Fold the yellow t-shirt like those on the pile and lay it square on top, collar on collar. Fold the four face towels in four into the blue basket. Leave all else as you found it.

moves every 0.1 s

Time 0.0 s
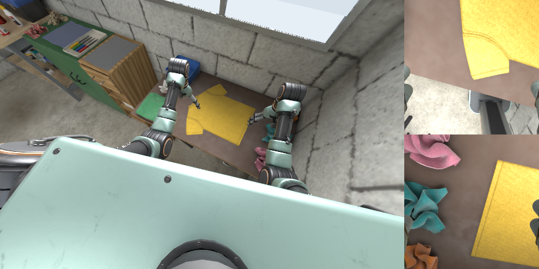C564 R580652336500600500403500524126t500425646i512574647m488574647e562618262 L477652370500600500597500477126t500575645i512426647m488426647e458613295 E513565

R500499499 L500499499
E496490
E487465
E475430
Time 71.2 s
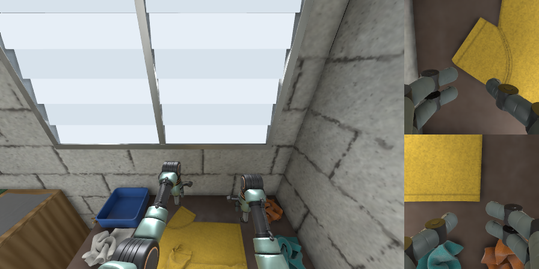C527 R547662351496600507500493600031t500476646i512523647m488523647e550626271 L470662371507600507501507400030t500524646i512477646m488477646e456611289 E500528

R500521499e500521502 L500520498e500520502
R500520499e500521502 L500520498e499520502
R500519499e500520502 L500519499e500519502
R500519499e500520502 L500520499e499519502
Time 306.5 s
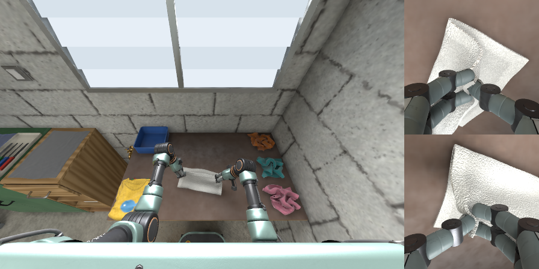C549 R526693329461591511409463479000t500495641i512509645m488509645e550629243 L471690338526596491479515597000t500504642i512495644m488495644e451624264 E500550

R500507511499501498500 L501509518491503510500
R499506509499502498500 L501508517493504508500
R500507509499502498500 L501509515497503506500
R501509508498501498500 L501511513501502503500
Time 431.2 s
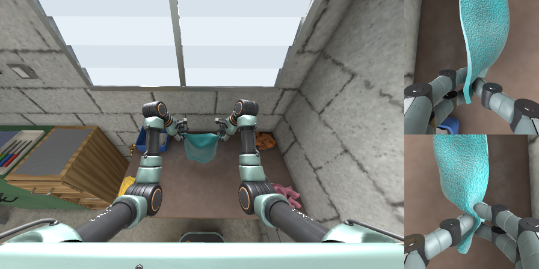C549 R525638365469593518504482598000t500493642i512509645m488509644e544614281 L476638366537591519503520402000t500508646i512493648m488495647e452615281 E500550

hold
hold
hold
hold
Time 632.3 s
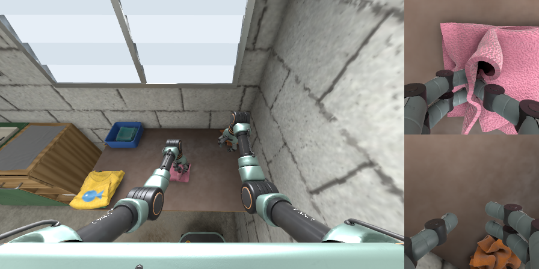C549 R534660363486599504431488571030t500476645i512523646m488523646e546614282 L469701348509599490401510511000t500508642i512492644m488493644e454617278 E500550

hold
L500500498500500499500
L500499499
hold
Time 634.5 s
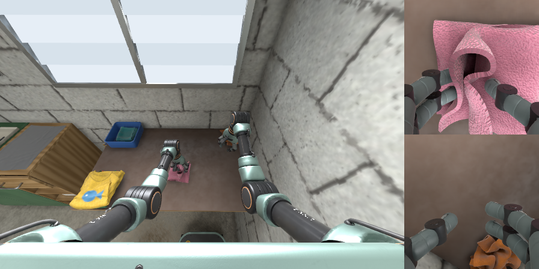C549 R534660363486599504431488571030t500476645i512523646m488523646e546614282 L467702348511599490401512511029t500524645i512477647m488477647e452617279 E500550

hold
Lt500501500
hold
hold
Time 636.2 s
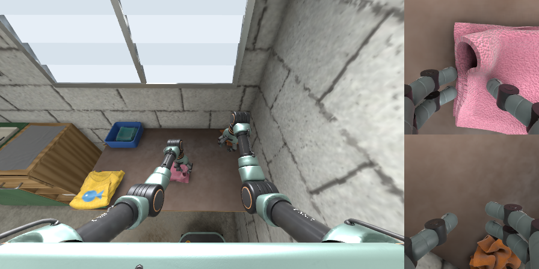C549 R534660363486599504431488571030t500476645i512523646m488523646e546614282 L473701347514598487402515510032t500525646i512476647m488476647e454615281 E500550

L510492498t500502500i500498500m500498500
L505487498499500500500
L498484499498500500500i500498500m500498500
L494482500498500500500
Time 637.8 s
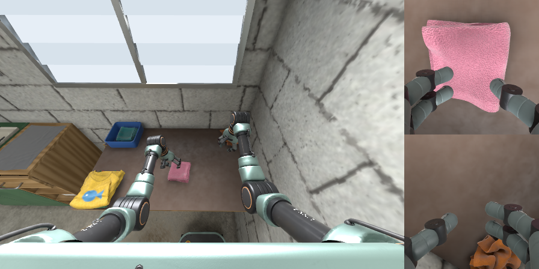C549 R534660363486599504431487571030t500476645i512523646m488523646e547614282 L454690349522597496403523512040t500529646i512472647m488472647e442622272 E500550

L470502502500500493500
L481501501
hold
L501499498
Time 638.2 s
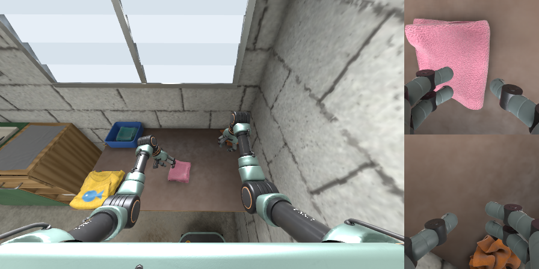C549 R535660363486599504431488571030t500476645i512523646m488523646e547614282 L448690350527596496405528512040t500529646i512472647m488472647e435621273 E500550

hold
hold
hold
hold
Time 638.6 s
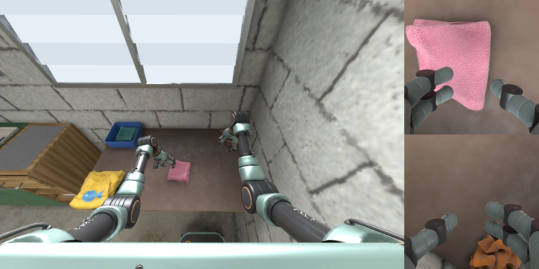C549 R534660363486599504431488571030t500476645i512523646m488523646e547614282 L448690350527596496405527511040t500529646i512472647m488472647e434621273 E500550

hold
L501499499
hold
hold
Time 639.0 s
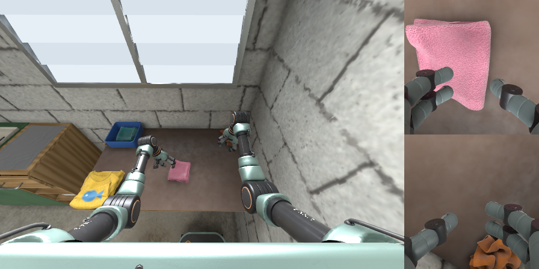C549 R534660363486599504431488571030t500476645i512523646m488523646e547614282 L448690350527596496405527511040t500529646i512472647m488472647e435621273 E500550

hold
L501508499
L502518499
L503523499501499500500
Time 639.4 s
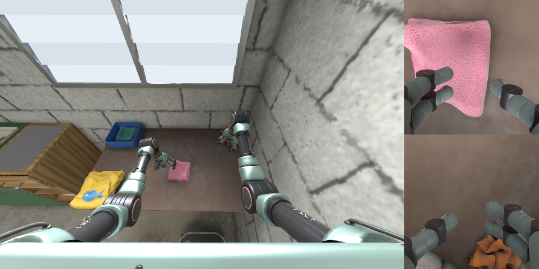C549 R535660363486599504431488571030t500476645i512523646m488523646e547614282 L449695350527596496405528511040t500529646i512472647m488472647e435620274 E500550

L504521500
L503517499
L501513499
L500512498
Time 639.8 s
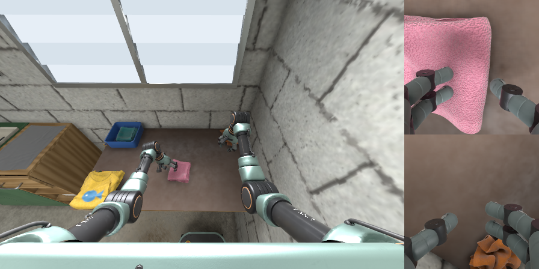C549 R534660363486599504431488571030t500476645i512523646m488523646e547614282 L449703350527596497404527511040t500529646i512472647m488472647e436619276 E500550

L500511499
L500506499
L500501499
hold
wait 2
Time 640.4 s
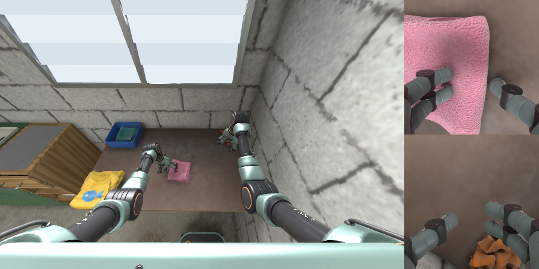C549 R534660363486599504431488571030t500476645i512523646m488523646e547614282 L449705350527596497404527511040t500529646i512472647m488472647e436618278 E500550

L500501499
L501502499
L501502499
Lt500501500
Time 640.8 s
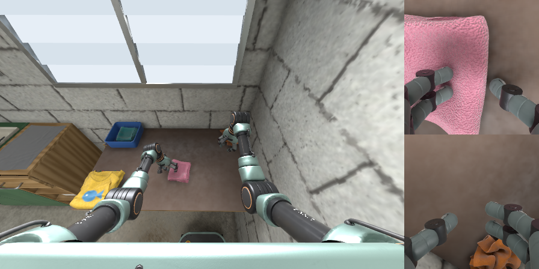C549 R534660363486599504431487571030t500476645i512523646m488523646e547614282 L449706350527596497404527511039t500528645i512472647m488472647e436618279 E500550

hold
L502501498500500499500
hold
hold
Lt500501501
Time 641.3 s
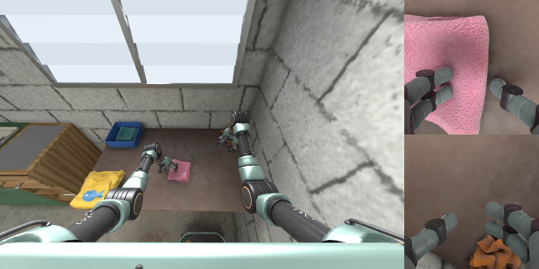C549 R535660363486599504431487571030t500476645i512523646m488523646e547614282 L449706350527596497404527511040t500529645i512472647m488472647e436618279 E500550

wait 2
Lt500499500i500502500m500502500
L502502498500500498500t500495499i500505499m500505499
L503502498499500496500t500489497i500509498m500509498
L504501498499500496500t500481494i500515496m500514496
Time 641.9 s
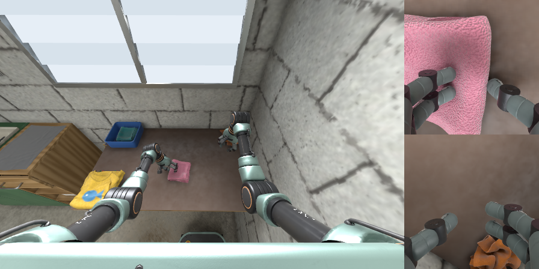C549 R535660363486599504431488571030t500476645i512523646m488523646e547614282 L450706350530595497405530510029t500523644i512477646m488477646e436618279 E500550

L503500498500501496500t500480493i500517495m500516495
L502499498500500496500t500484495i500515496m500515496
L502500498500500497500
L502500499500500497500t500496500i500506499m500506499
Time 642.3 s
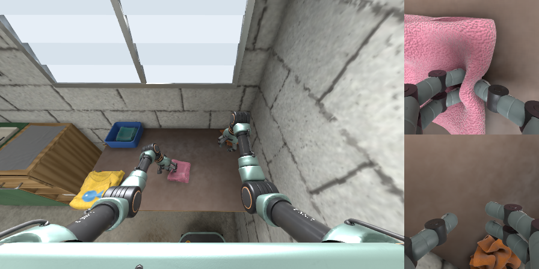C549 R534660363486599504431487571030t500476645i512523646m488523646e547614282 L451707350534594496407535511008t500511641i512486644m488486644e435617280 E500550

L502500498500500497500t500497500i500505500m500505500
L503500498499500497500t500499501i500503500m500503500
L504501498499500497500t500496499i500506499m500505499
L504501498500500497500t500496499i500505499m500505499
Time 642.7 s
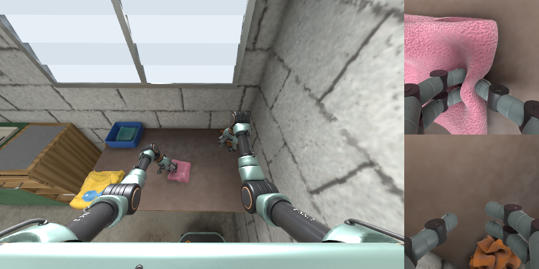C549 R535660363486599504431488571030t500476645i512523646m488523646e547614282 L452707350538592496408539510008t500512642i512487645m488487645e434616281 E500550

L504500498500500496500t500491497i500508497m500509497
L504500498500500496500t500490497i500509497
Lt500483492i500515494m500515494
Lt500482491i500516493m500516493
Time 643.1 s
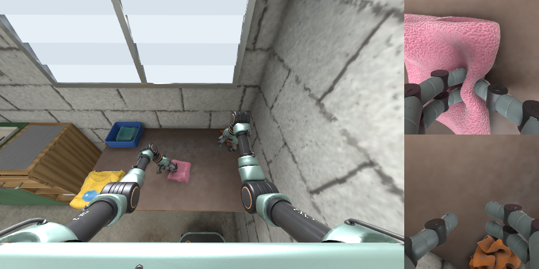C549 R535660363486599504431488571030t500476645i512523646m488523646e547614282 L452707350542591496410542510006t500511642i512488645m488487645e434615283 E500550

L504500498t500478488i500520491m500520491
Lt500477487i500520491m500521491
hold
L503501498i500520490m500521490
Lt500476487
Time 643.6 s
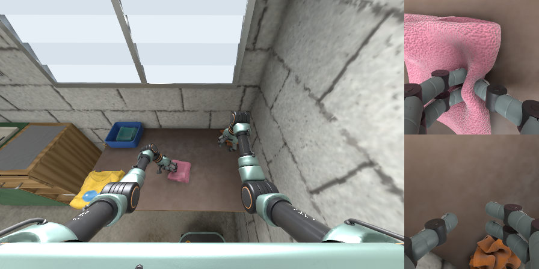C549 R535660363486599504431488571030t500476645i512523646m488523646e547614282 L452707350542591496410542510005t500510642i512488645m488488645e434615283 E500550

hold
Li500521491
hold
Li500521490
Lt500476486
Lm500521490
L503500498
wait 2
L502493499500500501500
L503487499500500503500
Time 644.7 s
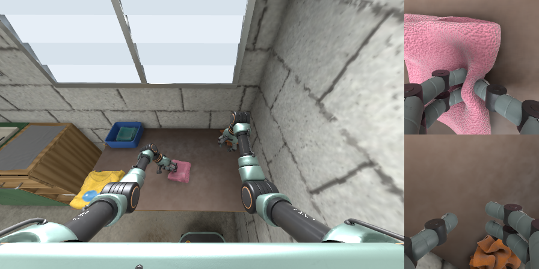C549 R535660363486599504431488571030t500476645i512523646m488523646e547614282 L452706350542591496410542510005t500510642i512488645m488488645e434616282 E500550

L504484499500500504500i500521490
L503483500500500504500
L502482500500500504500
L501481501500500504500
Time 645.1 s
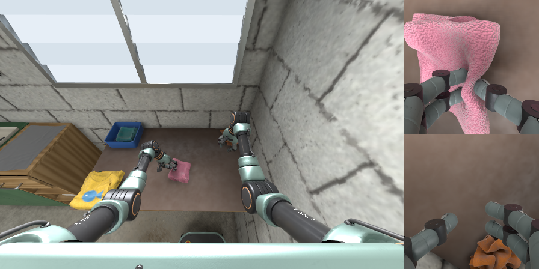C549 R534660363486599504431488571030t500476645i512523646m488523646e547614282 L453699350536593496407536510005t500510642i512489645m488488645e435619277 E500550

L502477504500500504500
L502471508500499504500
L502469509500498505500
L502468509501497505500
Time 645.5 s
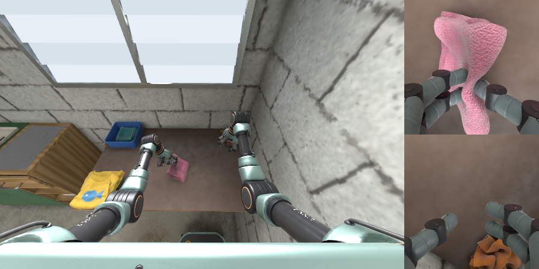C549 R535660363486599504431488571030t500476645i512523646m488523646e547614282 L453689353530595496405531509005t500511643i512489645m488489645e437619277 E500550

L502468510501497505500
L502469510500498504500m500521490
L497469515501498503500
L492470520501498501500
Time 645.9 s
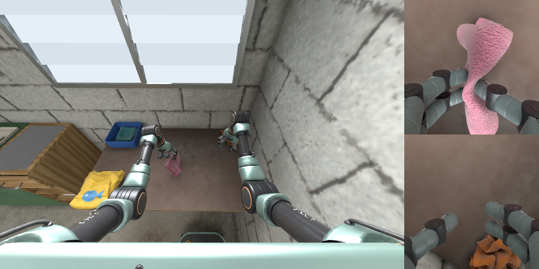C549 R534660363486599504431487571030t500476645i512523646m488523646e546614282 L453677359525597499403525506005t500511643i512489645m488489645e439618279 E500550

L488471524502498500500
L488472524502498500500
L489471523502498500500
L490470523502498500500
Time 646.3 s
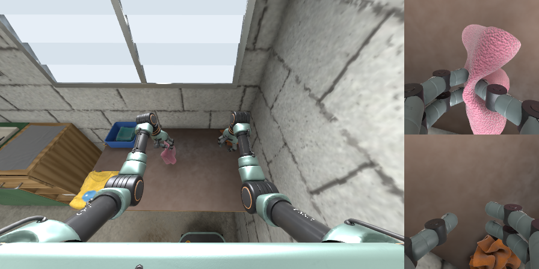C549 R535660363486599504431488571030t500476645i512523646m488523646e547614281 L449665369525597502403525504005t500511643i512489645m488489645e436611288 E500550

L490471523502498500500
L490471523502498500500
L489472522502498500500
L489472522502498500500
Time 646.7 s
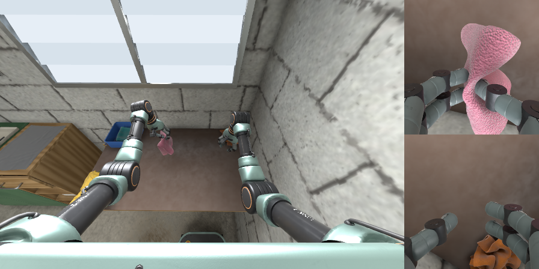C549 R534660363486599504431488571030t500476645i512523646m488523646e547614281 L444653379525597505403525502005t500511643i512489645m488489645e434603296 E500550

L493482514
L499492504
L501498498
hold
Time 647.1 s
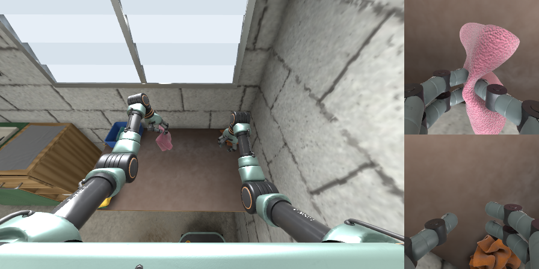C549 R535660363486599504431488571030t500476645i512523646m488523646e547614281 L443649383525597506403525501005t500511643i512489645m488489645e433599300 E500550

hold
hold
hold
hold
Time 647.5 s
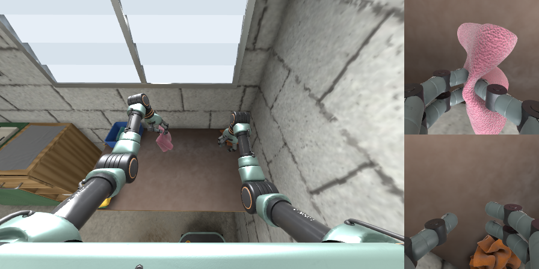C549 R534660363486599504431488571030t500476645i512523646m488523646e547614281 L443649383525597506403525501005t500511643i512489645m488489645e433599300 E500550

hold
hold
hold
hold
